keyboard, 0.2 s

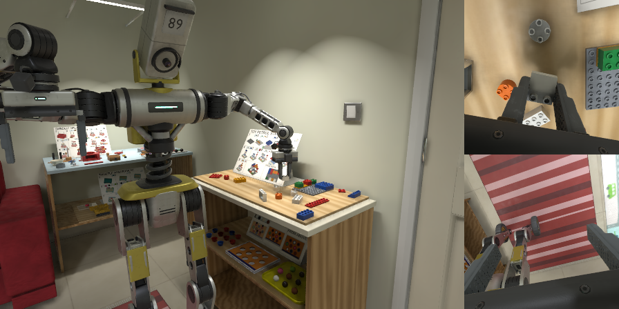R -368 91 541, 0 100 0, -84 0 -54, 110. L 242 343 1261, 0 100 0, 97 0 24, 30. Base. Camera 442, 0 18 98, 100 2 0

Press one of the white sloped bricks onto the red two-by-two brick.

L> x30 B 0 0 0.1
